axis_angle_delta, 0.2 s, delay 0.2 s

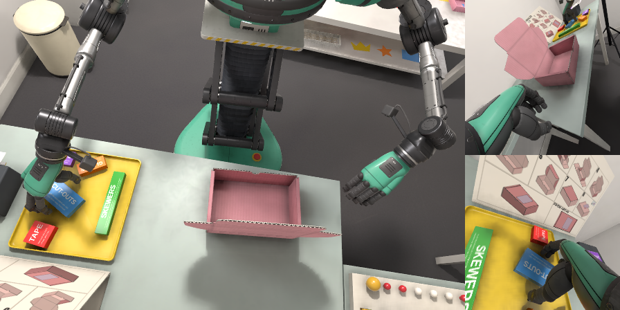R 490 -450 785, 0 0 -100, 84 -54 0, 80, tips 15 -1 124, 24 94 125, 6 94 125, -10 40 66, -21 39 60. L 416 296 851, 10 -10 -99, -64 76 -14, 26, tips 15 -26 125, 21 -68 125, 4 -67 126, -12 -67 121, -27 -70 109. Base. Camera 680 -75 1524, -43 7 -90, -6 99 10

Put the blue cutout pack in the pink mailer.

right position: 0.0 0.0 -0.4; rotation: -0.50 -0.70 -0.51 0.1; gripper: 7.1; thumb: 0.0 0.5 0.0; index: 0.0 -0.6 0.0; middle: 0.0 -0.5 0.0; ring: -0.1 0.0 0.0; little: 0.0 0.0 0.0
left gripper: 2.6; thumb: 0.0 -0.1 0.0; index: 0.0 0.0 0.0; middle: 0.0 -0.1 0.0; ring: 0.0 0.0 0.0; little: 0.0 -0.1 0.0
